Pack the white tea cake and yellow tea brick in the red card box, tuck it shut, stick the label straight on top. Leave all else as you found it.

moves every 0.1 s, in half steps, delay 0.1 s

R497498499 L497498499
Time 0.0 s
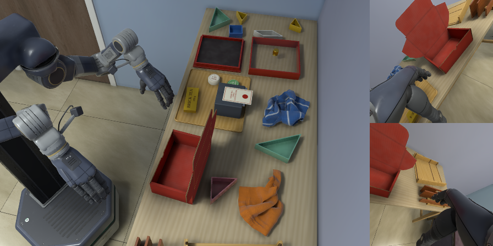C553 R430706347500600500579500439096t515488623i521606624m504606625r487607622l472604602e373707404 L467729443500600500421500561096t515512623i521394624m504394625r487393622l472396602e409734497

R497494499 L497492499
R497480499e500482500 L497478499e500482500
R497462499e500464500 L497462499e499464498
R496452501e500454500 L497452499e500456500
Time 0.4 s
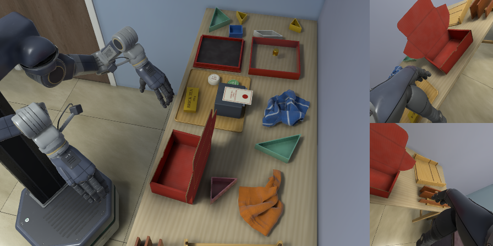C553 R430703347500600500579500439096t515488623i521606624m504606625r487607622l472604602e373706404 L467726443500600500421500561096t515512623i521394624m504394625r487393622l472396602e409732497

R496452501e502454499 L497452499e503456501
R497454499e502458499 L497456499e501458502
R499466498e498466501 L497466499e494466499
R497484499 L497482499e493482497
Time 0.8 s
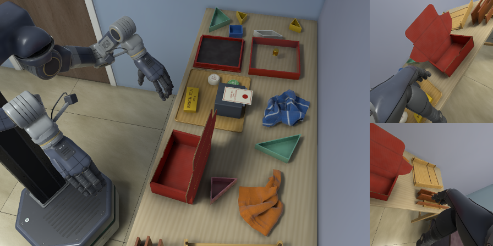C553 R430693347500600500579500439096t515488623i521606624m504606625r487607622l472604602e373696404 L467716443500600500421500561096t515512623i521394624m504394625r487393622l472396602e410722497

hold
hold
hold
hold
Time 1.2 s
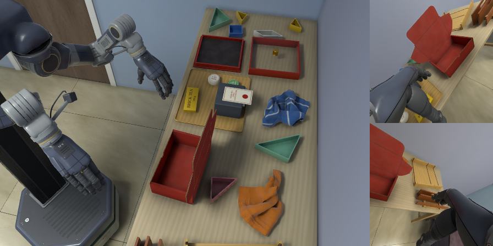C553 R430692347500600500579500439096t515488623i521606624m504606625r487607622l472604602e373693404 L467715443500600500421500561096t515512623i521394624m504394625r487393622l472396602e409719497

hold
B500504500
B500511500
B500519500
B500527499
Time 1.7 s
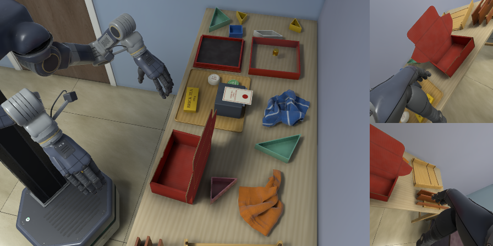C553 R432692349500600500579500439096t515488623i521606624m504606625r487607622l472604602e375693407 L468715445500600500421500561096t515512623i521394624m504394625r487393622l472396602e412719500

R501500504 B501534499
B501540499
B501546500
B500551500
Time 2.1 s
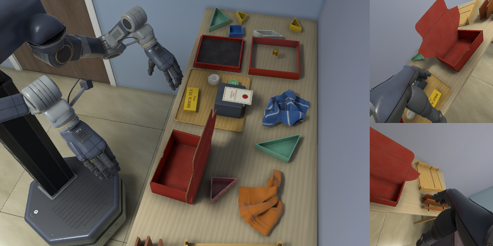C553 R442692362500600500579500439096t515488623i521606624m504606625r487607622l472604602e386693421 L479715458500600500421500561096t515512623i521394624m504394625r487393622l472396602e423719513

B500554499
B501557499
B501559499
B501559499
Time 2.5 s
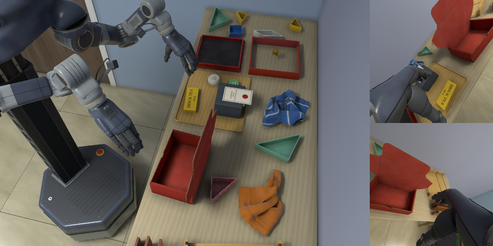C553 R457692381500600500579500438096t515488623i521606624m504606625r487607622l472604602e402693440 L494715477500600500421500562096t515512623i521394624m504394625r487393622l472396602e438719533

B501558499
B501557499
B500554499
B500549499
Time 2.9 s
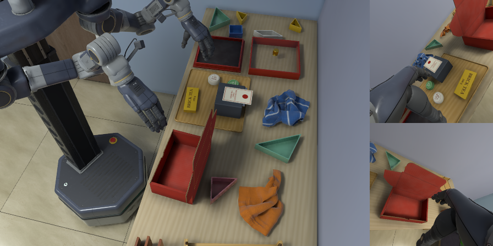C553 R473692400500600500579500438096t515488623i521606624m504606625r487607622l472604602e418693460 L510715496500600500421500562096t515512623i521394624m504394625r487393622l472396602e455719552

B500544500
B501538500
B501532500
B500525499
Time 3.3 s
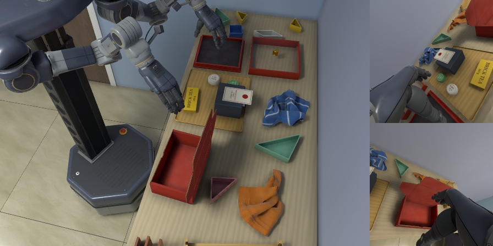C553 R484692414500600500579500438096t515488623i521606624m504606625r487607622l472604602e427693471 L521715510500600500421500562096t515512623i521394624m504394625r487393622l472396602e464719563

L496498498 B500517499
B500509500
hold
hold
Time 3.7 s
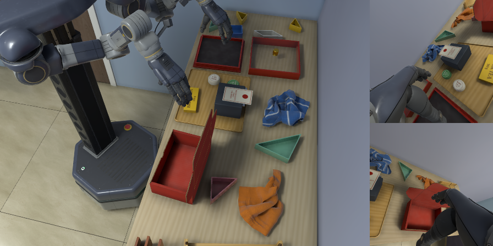C553 R489692420500600500578500438096t515488623i521606624m504606625r487607622l472604602e432693477 L526715516500600500422500562096t515512623i521394624m504394625r487393622l472396602e469719569

hold
hold
hold
hold
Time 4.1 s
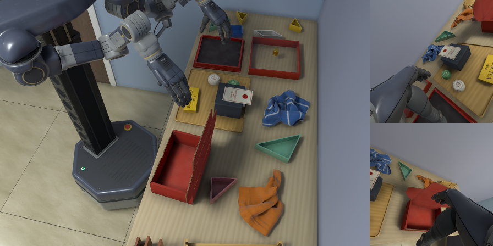C553 R488692420500600500578500438096t515488623i521606624m504606625r487607622l472604602e432693477 L526715515500600500422500562096t515512623i521394624m504394625r487393622l472396602e468719569

hold
hold
hold
R499496498
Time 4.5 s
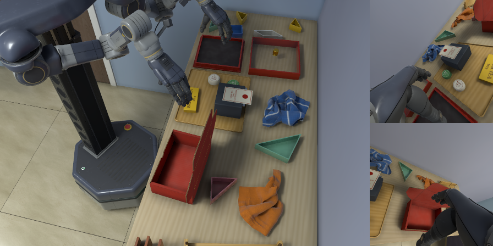C553 R488692420500600500578500438096t515488623i521606624m504606625r487607622l472604602e432693477 L526715516500600500422500562096t515512623i521394624m504394625r487393622l472396602e469719569

R505492497499498496500
R512484492499498491500e508504487
R520474486499498488500e516504474
R526468482497496485500e521502466
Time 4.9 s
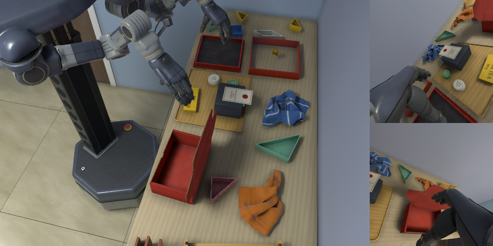C553 R491690419504600499579496439096t515488623i521606624m504606625r487607622l472604602e434693474 L526715516500600500422500562096t515512623i521394624m504394625r487393622l472396602e469719569

R531460479495494482500e521502464
R535454476495492479500e524502457
R537446472494490477500e528500445
R540442470493490476500e526506439
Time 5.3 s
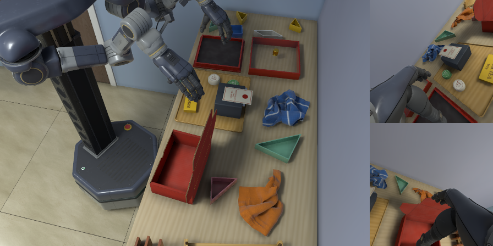C553 R500680414518598496581483443096t515488623i521606624m504606625r487607622l472604602e439694464 L526715516500600500422500562096t515512623i521394624m504394625r487393622l472396602e469720569

R540442470493488476500e526502429
R540442470491486477500e523506421
R537442470490486478500e520504416
R535448469489484481500e514506411
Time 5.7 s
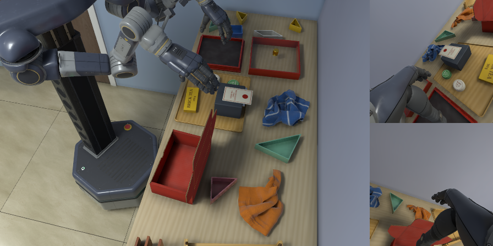C553 R509669408533594493581468452096t515488623i521606624m504606625r487607622l472604602e443694452 L526715516500600500422500562096t515512623i521394624m504394625r487393622l472396602e469719569

R532458469491482484500e508504402
R527468469492480488500e500506398
R523482467494480492500e494504395
R518494463497482495500e485504394
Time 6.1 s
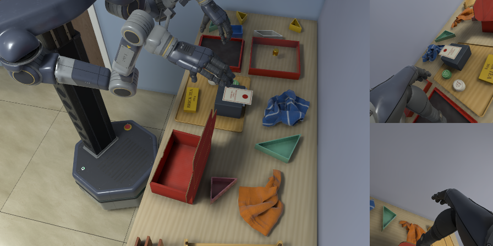C553 R517659401544589491583456466096t515488623i521606624m504606625r487607622l472604602e445695431 L526715516500600500421500562096t515512623i521394624m504394625r487393622l472396602e468719569

R513508459499482498500e475504393
R507522454502482503500e466502394
R498538448507486507500e456502394
R490548444511488509500e448502400
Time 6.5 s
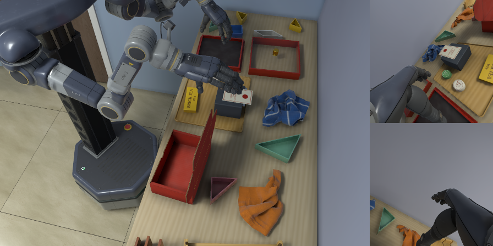C553 R521662391544590497587456479096t515488623i521606624m504606625r487607622l472604602e437695402 L526715516500600500422500562096t515512623i521394624m504394625r487393622l472396602e468720569

R481554438518490512500e441500407
R472558432521494512500e436500413
R463562428525496512500e430500419
R457560427528500512500e428498430
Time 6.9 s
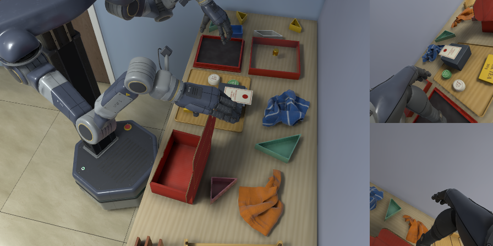C553 R518673379536593509592466479096t515488623i521606624m504606625r487607622l472604602e427695386 L526715516500600500422500562096t515512623i521394624m504394625r487393622l472396602e468720569

R450558427530504511500e427498439
R444556429531506510500e427498446
R442550430532508507500e427498453
R442542433531510506500e431498463
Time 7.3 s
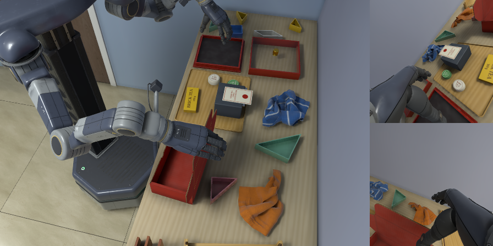C553 R506688362528591531594482470096t515488623i521606624m504606625r487607622l472604602e406695370 L526715516500600500422500562096t515512623i521394624m504394625r487393622l472396602e468720569

R440538437531512506500e435496469
R443534442528512502500e439496474
R447528447526512502500e446496481
R452522455523512501500e454496486
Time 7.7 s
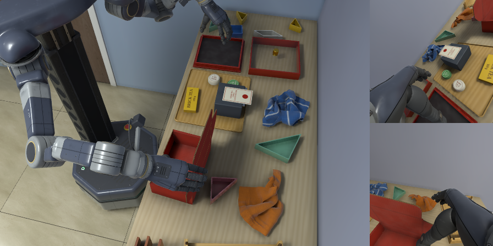C553 R493697349529583548591493459096t515488623i521606624m504606625r487607622l472604602e392695364 L526715515500600500422500562096t515512623i521394624m504394625r487393622l472396602e468720569

R458518463519512499500e460498488
R464514469514510500500e468498493
R471510476510506500500e478496496
R481506486507504500500e488498496
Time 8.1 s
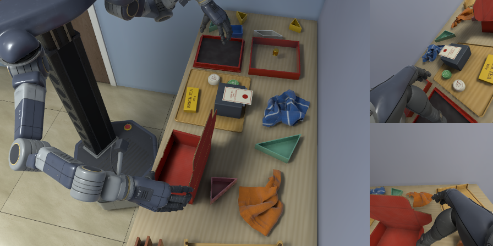C553 R485700341533576556587499451096t515488623i521606624m504606625r487607622l472604602e385694362 L526715515500600500422500562096t515512623i521394624m504394625r487393622l472396602e468719569

R491502494
hold
R498496501500500500500
hold
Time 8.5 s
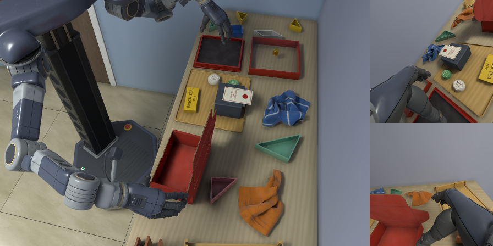C553 R484701339534574558586500450096t515488623i521606624m504606625r487607622l472604602e384695362 L526715515500600500422500562096t515512623i521394624m504394625r487393622l472396602e468720570

hold
hold
hold
R497498502
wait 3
R495536496t500506501i500494501m500493500r500493500l500495503 L482520466500488500500t500494501i500506501m500507500r500507500l500505503
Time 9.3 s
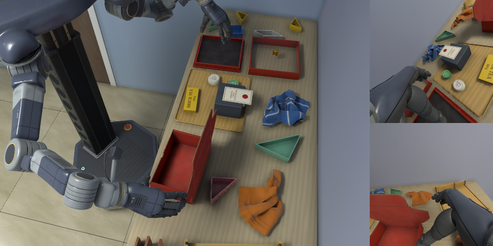C553 R483701339534574558586500450096t515488623i521606624m504606625r487607622l472604602e384694362 L526715515500600500422500562096t515512623i521394624m504394625r487393622l472396602e468720569

R494570492t500512501i500488501m500488500r500488500l500491505 L462542431500476500500t500489501i500512501m500512500r500512500l500509505
R501574487t500512501i500487501m500488500r500488500l500491504 L456548414500474500500t500488501i500513501m500512500r500512500l500509504
R509558489t500513500i500488500m500488500r500488500l501490504 L457548416500474500500t500496501i500502500m500499500r500506500l501505502
R524538493t500512500i500489500m500488500r500488500l501492503 L456548418499472498500t500486501i500506501m500503500r500506500l501504502e514528457
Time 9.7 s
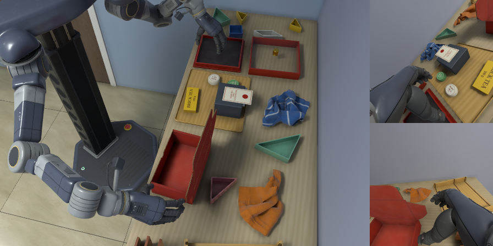C553 R484714337534574558586500450079t515500624i521593626m504594625r488594622l472595607e385701364 L519724501500600500412499548080t515501624i521407626m504405625r488405622l472405607e469727561

R537522497t500512500i500489500m500488500r500488500l500487502 L457548420499472498500t500497500i500503500m500504500r500503500e520524452
R547508497t500512500i500489500m500488500r500488500l500486501 L458548422500472500500t500499499i500503500m500505500r500503500e528522445
R547500497t500511500i500488500m500488500r500488500l500489500 L457550420500474500500t500502499i500498499m500501500e531522435
R529498500t500510500i500488500m500488500r500488500l500490499 L458552422500474500500t501481499i500508500m500505500e529522429
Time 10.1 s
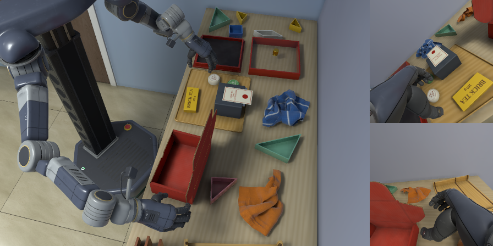C553 R493718336533574558587500450049t515515624i521579626m504579625r488579622l472579610e394698366 L509735483500600500404500529073t515497625i521410626m504408625r488409622l473408608e474733549

R508498502499502498500t500509500i500494500m500495500r500495500l500497500 L462552427500474500500t500499500i500501500m500502500e520522430
Rt500502500i500495500m500495500r500495500l500496500 L473552450499482498500e498520458
Rt500503500m500496500r500497500l500497500 L486552476499492498500e480518492
Rt500502499i500497499m500499499 L494532495e482510502
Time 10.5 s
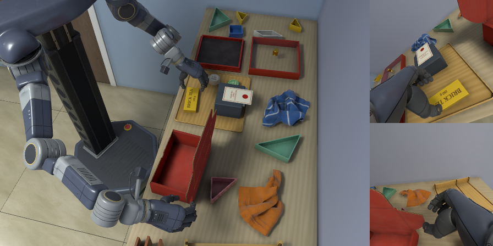C553 R495718335534574558586500449032t515523624i521569626m504570625r488570622l472573609e395698366 L502747469500600500401500514068t515493625i521411626m504410625r488410622l473408608e475737540

Rt501514497i500492498m500497499 L498510501t500502500e494502502
Rt500503500i500498500m500499500 Le500498500
Rt501509498i500495499m500496499
R498498501t499495502i500504501m500500501
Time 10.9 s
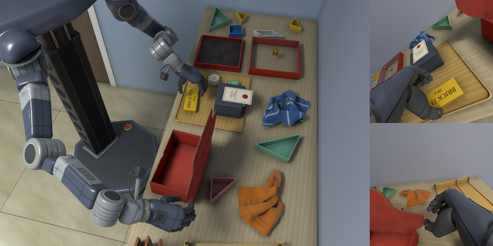C553 R495718336534574558586500449020t515530623i521564625m504567625r488568622l472570609e395698366 L502750469500600500401500514071t515496625i521410626m504410625r488410622l473408608e474737541

hold
Rt499494501
L498498504500498500500
hold
